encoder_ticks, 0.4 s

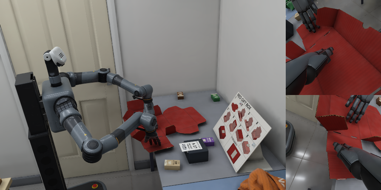R joints 13 70 -19 115 74 -81 -21, 474 -351 813, -23 -35 -91, 53 74 -41, 31, tips 58 103 74, 33 143 96, 6 158 94, -22 145 97. L joints 81 28 -80 76 94 -69 -34, 588 -19 819, 4 40 -92, 8 91 40, 26, tips 58 -103 74, 33 -142 97, 6 -149 106, -22 -144 97. Torso joints 581. Base. Camera 73 -1518 1770, 28 86 -43, 93 -35 -8
2197,2840,1834,3357,2886,1123,1808,31,58,103,74,33,143,96,6,158,94,-22,145,97,2964,2365,1134,2910,3119,1267,1664,26,58,-103,74,33,-142,97,6,-149,106,-22,-144,97,581,0,0,2048

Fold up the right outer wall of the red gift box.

2177,2853,1822,3395,2882,1103,1831,14,58,103,74,33,143,96,6,140,113,-21,142,100,2969,2351,1125,2892,3115,1258,1668,26,58,-103,74,34,-143,96,6,-149,107,-22,-144,98,581,0,0,2048
